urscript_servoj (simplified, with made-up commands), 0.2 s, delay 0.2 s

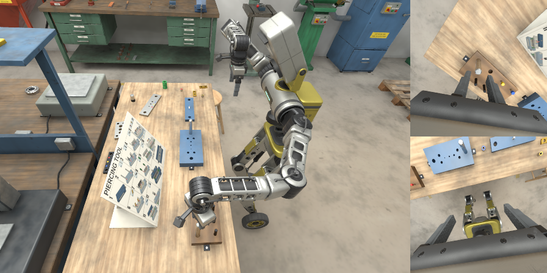R joints 128 25 -82 110 131 -98 91, 276 -45 333, 0 0 -100, 0 -100 0, 110. L joints 101 66 -92 62 90 -99 25, 468 529 172, 0 0 -100, 49 -87 0, 35. Torso joints 418. Base. Camera 507 833 921, -9 -68 -73, -100 7 5
right: servoj([2.2374, 0.4292, -1.4308, 1.9232, 2.2920, -1.7186, 1.5946])
right: rq_move(0)
left: servoj([1.7579, 1.1564, -1.6090, 1.0795, 1.5742, -1.7248, 0.4349])
left: rq_move(173)
set_torso([0.418])
set_base([0.000, 0.000, 0.0000])

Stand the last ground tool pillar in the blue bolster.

left: servoj([1.7440, 1.1613, -1.6098, 1.0864, 1.5721, -1.7085, 0.4371])
